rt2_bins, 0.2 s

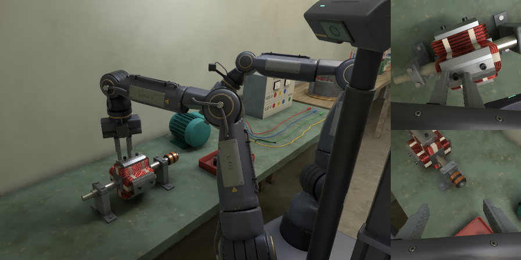R 439 -55 247, 35 51 -78, 83 -56 0, 80. L 513 227 173, 0 0 -100, -42 -91 0, 20. Base. Camera -178 607 599, 65 -64 -41, -70 -71 1

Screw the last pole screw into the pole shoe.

0 128 128 128 128 128 128 69 128 128 126 129 127 217 209 128 128 128
